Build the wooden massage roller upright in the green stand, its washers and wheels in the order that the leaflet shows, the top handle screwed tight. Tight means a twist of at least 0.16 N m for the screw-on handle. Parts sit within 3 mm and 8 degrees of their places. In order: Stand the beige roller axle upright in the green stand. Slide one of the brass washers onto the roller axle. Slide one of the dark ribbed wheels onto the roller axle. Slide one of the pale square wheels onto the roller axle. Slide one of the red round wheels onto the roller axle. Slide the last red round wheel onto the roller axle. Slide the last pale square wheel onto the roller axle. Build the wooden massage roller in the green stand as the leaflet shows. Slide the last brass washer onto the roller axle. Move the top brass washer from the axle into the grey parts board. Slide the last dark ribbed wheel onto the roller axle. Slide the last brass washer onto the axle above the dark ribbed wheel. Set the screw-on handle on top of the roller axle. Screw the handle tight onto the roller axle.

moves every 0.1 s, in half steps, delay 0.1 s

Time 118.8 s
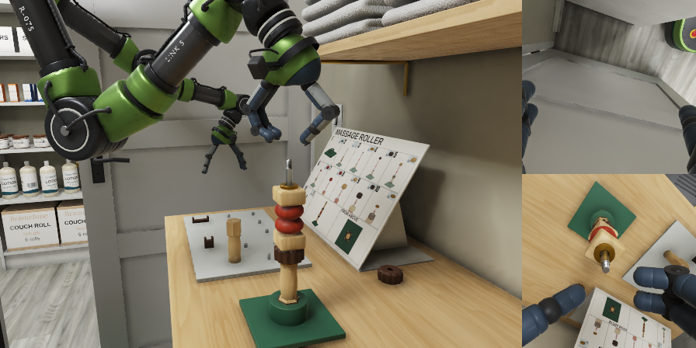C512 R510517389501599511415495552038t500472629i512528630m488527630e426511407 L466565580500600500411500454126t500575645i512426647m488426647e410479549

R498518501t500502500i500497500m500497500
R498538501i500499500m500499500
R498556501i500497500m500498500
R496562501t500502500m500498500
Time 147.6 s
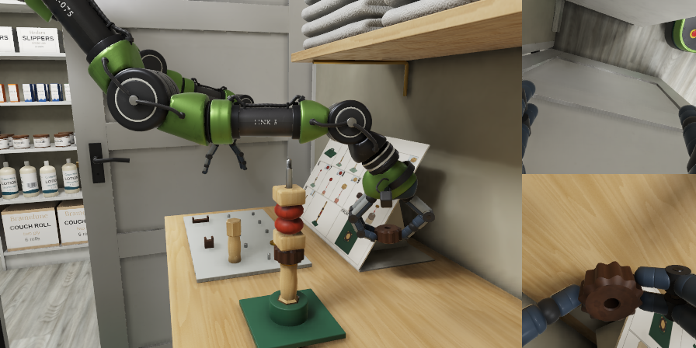C512 R558563410513598513406508532041t500471629i512529630m488529630e447502412 L466565581500600500411500454126t500575645i512426647m488426647e410479549

R485374432517550453500
R479364432521550454500
R468360435520548458500
R454360434520546464500
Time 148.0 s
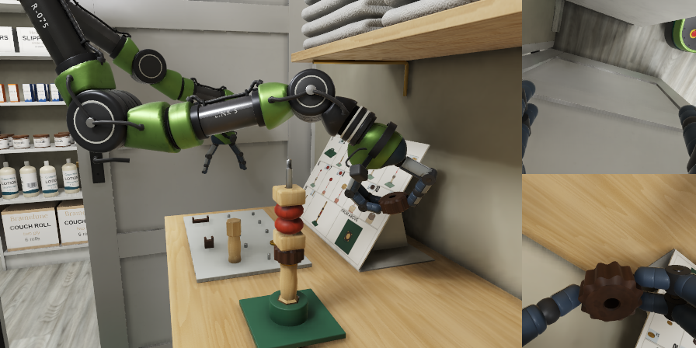C512 R556543398544589514425528560041t500471629i512529630m488529630e432509410 L466565581500600500411500454126t500575645i512426647m488426647e410479549

R438364438518544474500
R417380440515544492500
R395402451513542512500
R380436469511532536500
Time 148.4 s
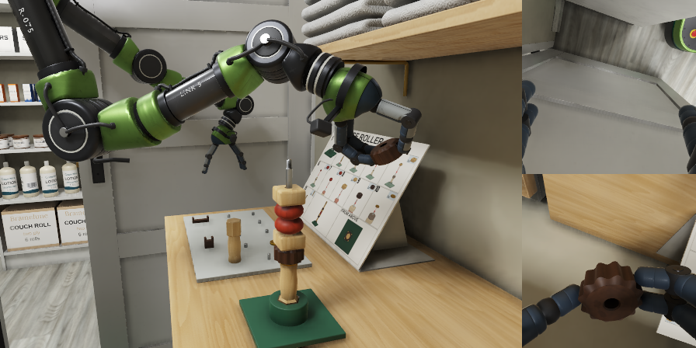C512 R546520387561579509449531580041t500471629i512529630m488529630e423513409 L466565581500600500411500454126t500575645i512426647m488426647e410479549

R371468494510520555500
R376490514509506565500
R387500527509496567500
R407500531509490558500
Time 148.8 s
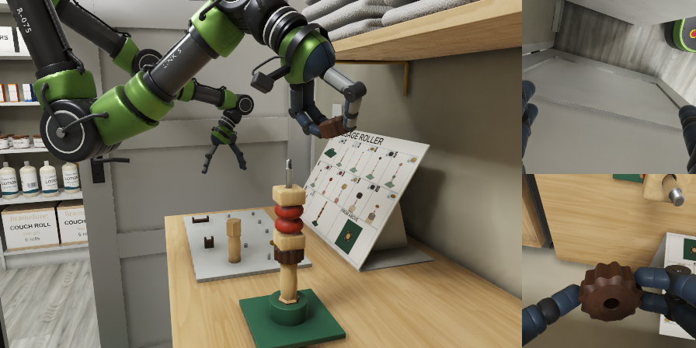C512 R525512384540591506456514589041t500471629i512529630m488529630e424512409 L466565581500600500411500454126t500575645i512426647m488426647e410478549

R428500528508488546500
R455498519505490528500
R478498511502494515500
hold
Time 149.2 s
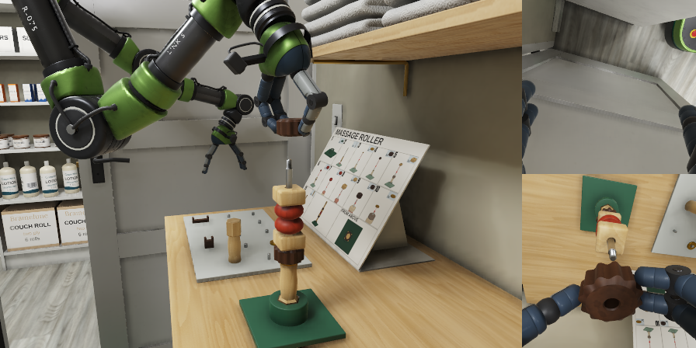C512 R511513388513598511450497587041t500471629i512529630m488529630e427511408 L466565581500600500411500454126t500575645i512426647m488426647e410478549

R496498501
hold
R498500499
R500508500502500501500
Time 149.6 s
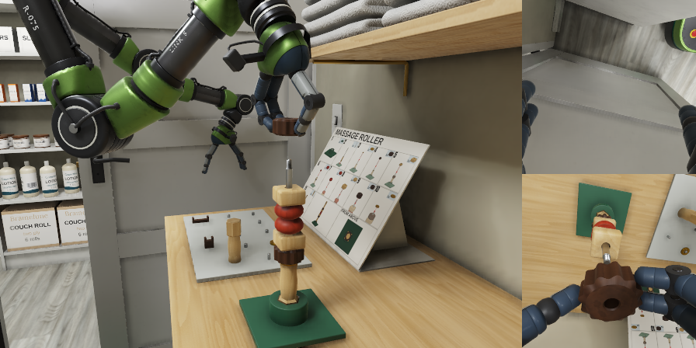C512 R510513389510599512449495586041t500471629i512529630m488529630e428511408 L466565581500600500411500454126t500575645i512426647m488426647e410479549

R500520500
R499530502
R498534501
R498536501
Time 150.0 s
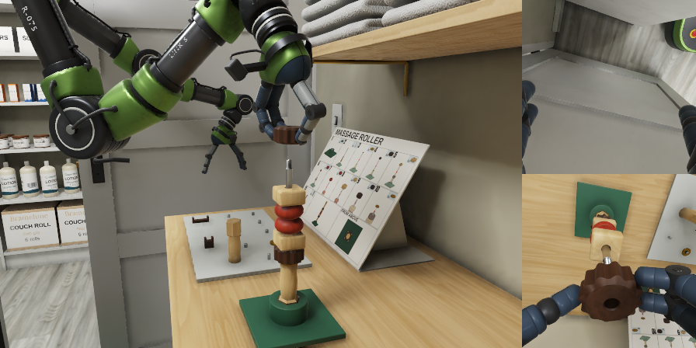C512 R510517389510599513449494586041t500471629i512529630m488529630e427511408 L466565581500600500411500454126t500575645i512426647m488426647e410479549

R496536499
R496536499
R496536499
R498540501
